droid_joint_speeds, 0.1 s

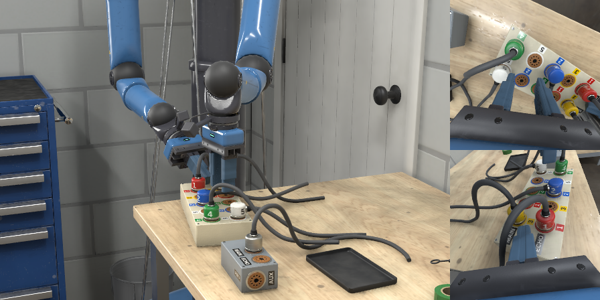R joints -44 -3 90 22 -30 154, 429 174 70, 49 72 -50, 83 -56 1, 0. L joints 7 28 76 0 -105 134, 591 278 116, 0 -1 -100, -63 -77 1, 36. Torso joints 754. Camera 2011 809 608, -90 -33 -27, -35 94 0

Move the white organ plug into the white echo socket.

[0.00, -0.01, 0.01, 0.00, 0.00, 0.00, 0.99, 0.23, 0.30, -0.57, 0.01, 0.29, -0.29, 0.61, 0.000]
